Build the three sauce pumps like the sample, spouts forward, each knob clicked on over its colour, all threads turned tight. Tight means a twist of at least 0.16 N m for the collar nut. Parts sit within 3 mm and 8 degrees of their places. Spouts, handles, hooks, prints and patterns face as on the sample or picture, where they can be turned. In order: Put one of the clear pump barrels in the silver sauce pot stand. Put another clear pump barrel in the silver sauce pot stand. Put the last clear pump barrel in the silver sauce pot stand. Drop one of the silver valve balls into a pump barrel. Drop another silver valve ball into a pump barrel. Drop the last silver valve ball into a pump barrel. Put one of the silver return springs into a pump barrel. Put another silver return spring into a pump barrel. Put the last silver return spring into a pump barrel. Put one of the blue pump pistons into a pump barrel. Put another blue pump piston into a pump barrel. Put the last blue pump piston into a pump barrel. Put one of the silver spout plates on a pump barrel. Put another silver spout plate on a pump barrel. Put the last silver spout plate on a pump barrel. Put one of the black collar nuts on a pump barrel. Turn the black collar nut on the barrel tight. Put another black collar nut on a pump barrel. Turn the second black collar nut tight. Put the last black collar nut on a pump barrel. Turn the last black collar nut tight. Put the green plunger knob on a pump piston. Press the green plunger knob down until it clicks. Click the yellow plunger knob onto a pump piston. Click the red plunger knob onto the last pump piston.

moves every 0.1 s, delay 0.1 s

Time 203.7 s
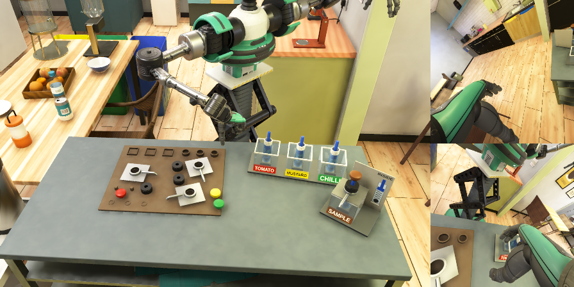C539 R507703506501600499557501582068t515506624i523588625m506588625r490540566l479539559e439647542 L669630623500600500435500576096t515512623i521394624m504394625r487393622l472396602e639639702

R447528503500495501500e485505521
R453534502500495501500e489502516
R460541502500495500500e495502509
R472545502500496500500e500502501
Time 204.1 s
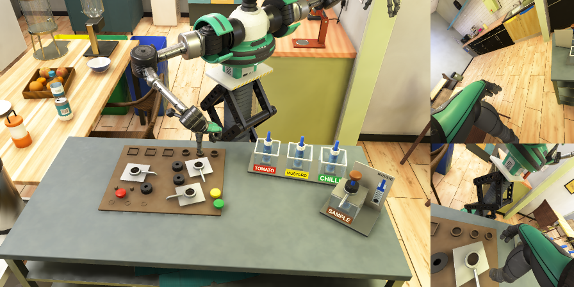C539 R487715507501600499551501586068t515506624i523588625m506588625r490540566l479539559e432648550 L669630623500600499435501576096t515512623i521394624m504394625r487393622l472396602e639640702

R483543501500497501500e504501496
R492532501e506501493
R497520500e504501495
R499509500
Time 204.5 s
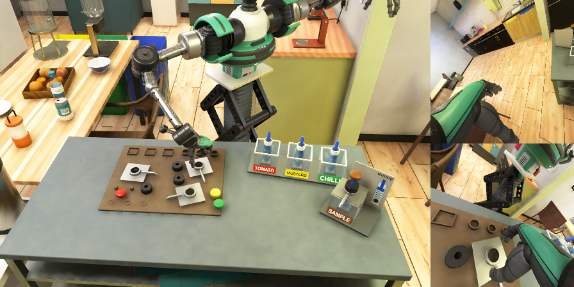C539 R481731508501600499548500588068t515506624i523588625m506588625r490540566l479539559e433649549 L669630623500600500435500576096t515512623i521394624m504394625r487393622l472396602e639639702

R500504500
hold
hold
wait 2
R500504500500500499500t500503500i500498500m500497500
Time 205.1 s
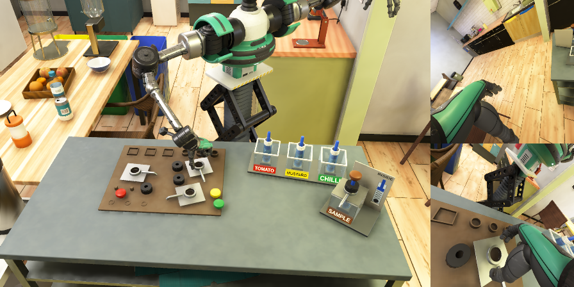C539 R481732508500600499548501588068t515506624i523588625m506588625r490540566l479539559e434649549 L669630623500600500435500576096t515512623i521394624m504394625r487393622l472396602e639639702

R501509500t500505500i500495500m500495500
R501512500
R500511500t500505500i500495500m500495500
R500508500t500504500i500495500m500495500
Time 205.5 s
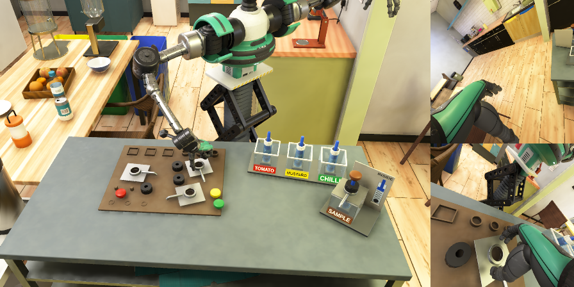C539 R481735508501600499548500588060t515510624i523584625m506584625r490540566l479539559e435650547 L669630623500600500435500576096t515512623i521394624m504394625r487393622l472396602e639639702

R500505500t500504500i500495500m501495500
Rt500504500i500495500m501495500
Rt500504500i500495500m500495500
Rt500504500i500495500m500495500
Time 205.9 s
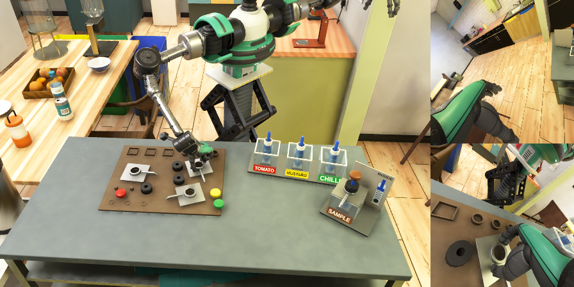C539 R481738508501600499548500588050t515514624i523579625m507578625r490540566l479539559e435650546 L669630623500600500435500576096t515512623i521394624m504394625r487393622l472396602e639639702

Rt500504500i500495500m500495500
R500501500t500499500i500495500m500495500
Ri500495500m500495500
Ri500494500m500501500
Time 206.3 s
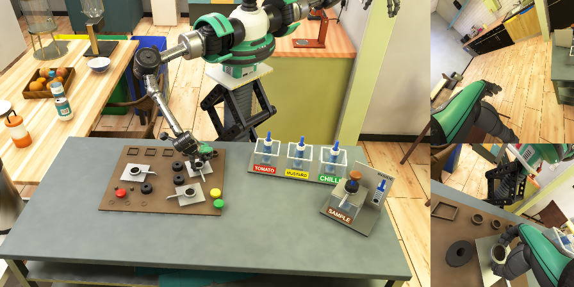C539 R481738508501600499548500588042t515516625i523574626m506572625r490540566l479539559e435650546 L669630623500600500435500576096t515512623i521394624m504394625r487393622l472396602e639639702

Ri500494500m500502500
Ri500494500
Rt500503500i500498500m500499500
Rt501516498i499493498m500492498r500500498l500501499
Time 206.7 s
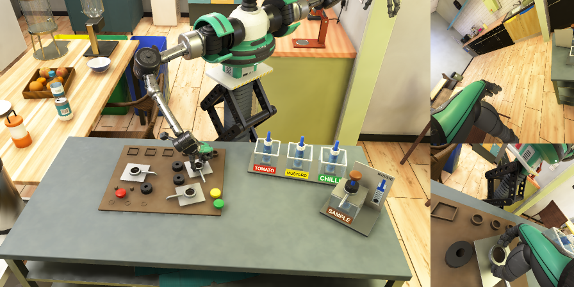C539 R481738508501600499548500588044t515513625i524570626m506573625r490540566l479539559e435650546 L669630624500600500435500576096t515512623i521394624m504394625r487393622l472396602e639639702

Rt502530494i498488496m499486496r500500497l500500498
Rt503537489i498483494m499485494l500500497
Rt504535490i498482495r500500497l501500497
Rt504536490i498480495m500485495r500500497
R500499500r500500497l501501498
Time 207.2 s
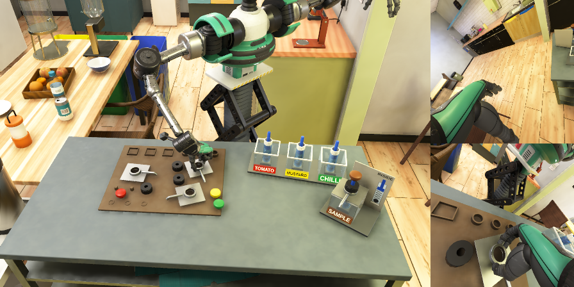C539 R481738508501600499548500588037t514517624i524570625m506569624r490540563l479539556e435650546 L669630623500600500435500576096t515512623i521394624m504394625r487393622l472396602e639639702

R500493500i498480494r500500497l500500498
R501484500500501500500
R507468500500502500500t504536489m499485494r500500497l500500498
R515454500500504500500
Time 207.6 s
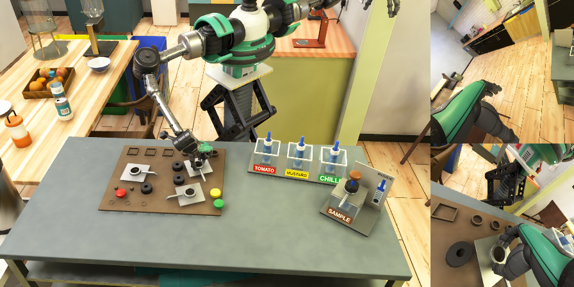C539 R481735508501600499548500588037t514517625i525569626m506569625r491540560l479539554e434649547 L669630623500600500435500576096t515512623i521394624m504394625r487393622l472396602e639639702

R527449500500506500500
R537451500500508500500i496481494r499501499l500501499
R546456500500509500500
R551461500500509500500
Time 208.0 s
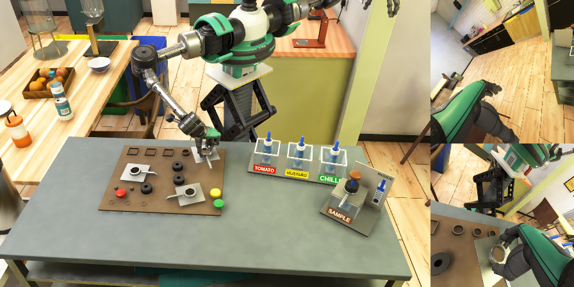C539 R490717508501600499555500584037t514517624i525569626m505569625r490540558l479540552e433648550 L669630624500600500435500576096t515512623i521394624m504394625r487393622l472396602e639639702

R555467500500509500500t505535489r500501499l500501499
R557470500500509500500
R557473500500509499500
R558475500500508499500r500502499
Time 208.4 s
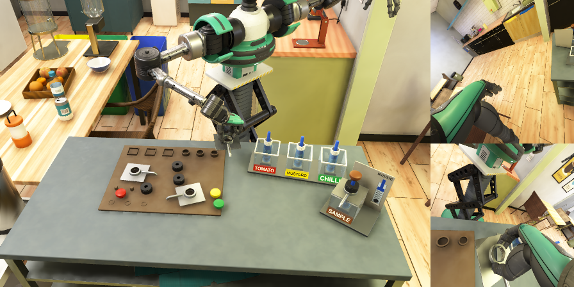C539 R512703508500600499565501576037t515517624i524569626m505569625r490541557l478541551e438647543 L669630623500600500435500576096t515512623i521394624m504394625r487393622l472396602e639639702

R559478500500508500500
R560479500500509500500e532490474
R561481500500509499500e533488476
R561482499499509499500t502535490e536487478
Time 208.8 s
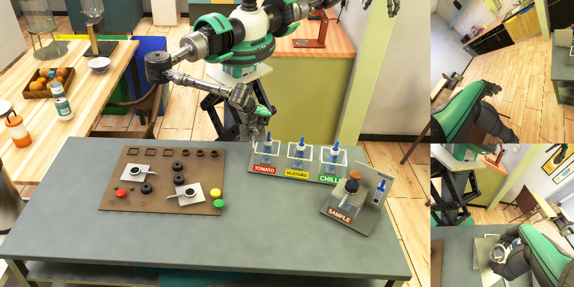C539 R536694508500600499573500568037t516517624i524570626m505569625r490543556l478541551e450645532 L669630623500600500435500576096t515512623i521394624m504394625r487393622l472396602e639639702

R561487500499509500500
R562488499499509500500
R561496499500509499500
R556506499499508499500
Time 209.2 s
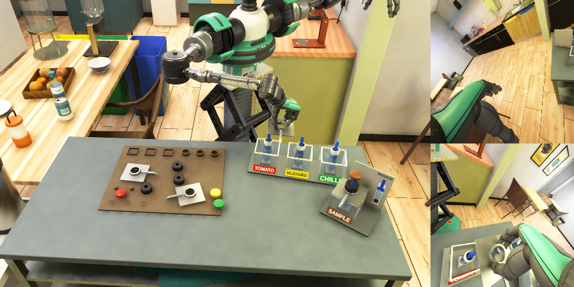C539 R561688508500600499581501558037t515517624i524570626m505569625r490543556l478541551e467641524 L669630623500600500435500576096t515512623i521394624m504394625r487393622l472396602e639639702

R542519500499506500500e533501492
R527529500499505500500e523505495
R511535499e509510498
R502533499e503511499
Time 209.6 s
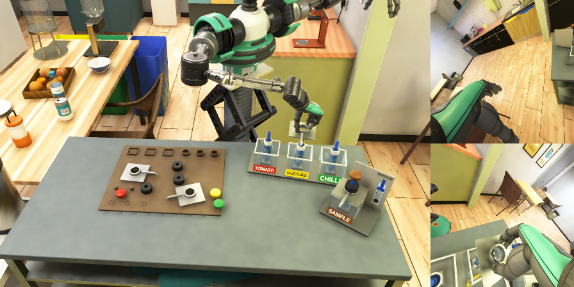C539 R579695508499600500586501551037t515517624i524570626m505569625r490543556l478541551e481641520 L669630623500600500435500576096t515512623i521394624m504394625r487393622l472396602e639639702

R498527499e500507500
R498519500
R499510500
R500504500
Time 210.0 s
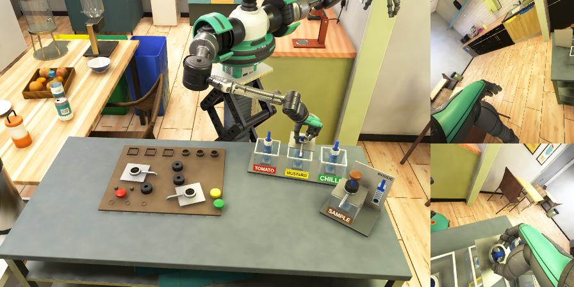C539 R580706508500600499587500550037t515517625i524569626m505569625r490543556l478541551e482645520 L669630623500600500435500576096t515512623i521394624m504394625r487393622l472396602e639639702

hold
R500499500
R499499500
hold
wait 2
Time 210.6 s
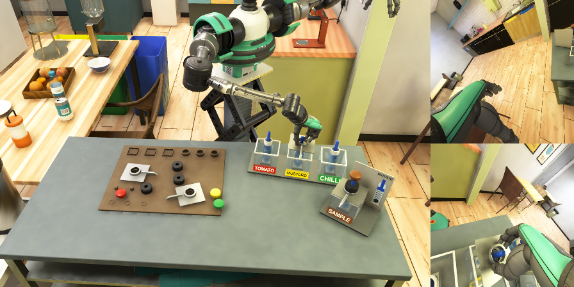C539 R580708508500600499587500550037t515517625i524569626m505569625r490543556l478541551e483645520 L669630623500600500435500576096t515512623i521394624m504394625r487393622l472396602e639639702

R501498502497500502500
R502498503493499506500
R503498504490498510500
R504499504491499511500t502535489i497479493m501485494
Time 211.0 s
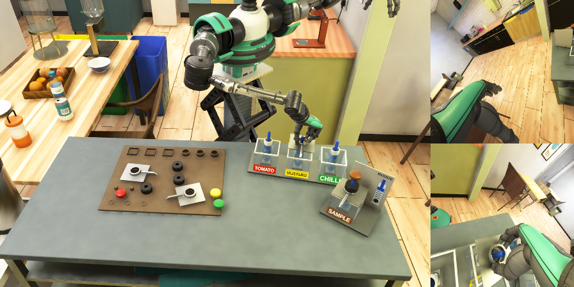C539 R580708508495600493586508550037t515517625i524569626m505569625r490543556l478541551e484644519 L669630623500600500435500576096t515512623i521394624m504394625r487393622l472396602e639639702

R503500503494500509500
R501502501
R499502499
R497501499
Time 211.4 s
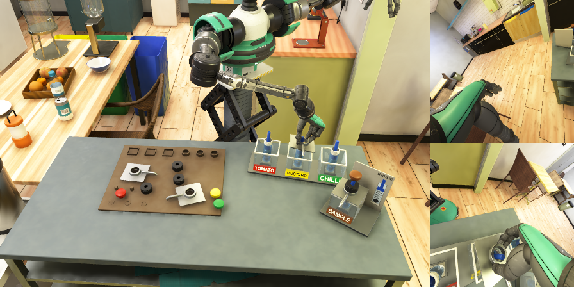C539 R581709509485598486584520550037t513517624i524569626m507569625r490543556l478541551e489641519 L669630623500600500435500576096t515512623i521394624m504394625r487393622l472396602e639639702

R496500499
R496500499500499499500
R497500499501499497500t505535489
R499502499503500495500
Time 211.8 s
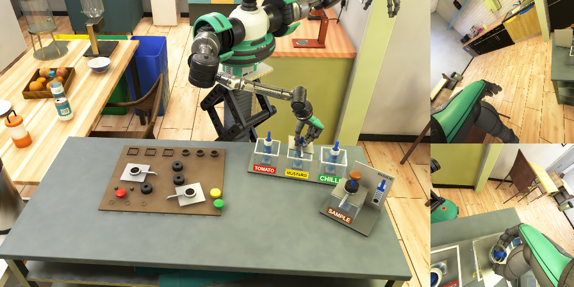C539 R580709508486598486584519550037t513517624i524569626m507569625r490543556l478541551e488642519 L669630623500600500435500576096t515512623i521394624m504394625r487393622l472396602e639639702

R499503500504500494500
R500504500503500495500
R501504501502500496500t506535489
R502504501
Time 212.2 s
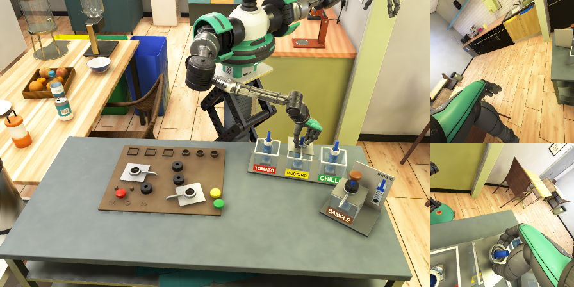C539 R580711508493599491585511551037t514517624i524569626m507569625r490543556l478541551e485644519 L669630623500600500435500576096t515512623i521394624m504394625r487393622l472396602e639639702

R501504502501500499500
R500504501
R499504500500500499500
R497503498500500499500
